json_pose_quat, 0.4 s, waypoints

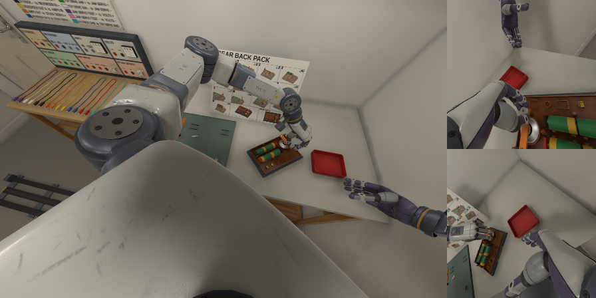R 488 -141 146, -35 84 -41, 80 4 -60, 96, tips 15 -12 123, 21 106 124, 4 106 125, -13 107 122, -28 104 102. L 549 90 69, 0 0 -100, -27 96 0, 11, tips 15 -31 125, 24 -56 126, 6 -58 126, -10 -40 66, -21 -39 60. Base. Head 47 60. Camera 95 48 633, 33 36 -87, 74 -68 0
{"right": {"position": [0.488, -0.141, 0.146], "rotation": [0.531, -0.682, -0.488, -0.122], "gripper": 0.096, "thumb": [0.015, -0.012, 0.123], "index": [0.021, 0.106, 0.124], "middle": [0.004, 0.106, 0.125], "ring": [-0.013, 0.107, 0.122], "little": [-0.028, 0.104, 0.102]}, "left": {"position": [0.549, 0.090, 0.069], "rotation": [0.000, -0.135, 0.991, 0.001], "gripper": 0.011, "thumb": [0.015, -0.031, 0.125], "index": [0.024, -0.056, 0.126], "middle": [0.006, -0.058, 0.126], "ring": [-0.010, -0.040, 0.066], "little": [-0.021, -0.039, 0.060]}, "base": [0.000, 0.000, 0.000], "head": [0.826, 1.055]}

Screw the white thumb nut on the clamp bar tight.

{"right": {"position": [0.489, -0.140, 0.146]}, "left": {"position": [0.549, 0.091, 0.068], "rotation": [0.000, 0.082, 0.997, 0.003], "gripper": 0.000, "thumb": [0.017, -0.049, 0.119], "index": [0.022, -0.048, 0.123], "middle": [0.006, -0.050, 0.122], "ring": [-0.010, -0.040, 0.061], "little": [-0.020, -0.040, 0.055]}, "base": [0.000, 0.000, 0.001]}
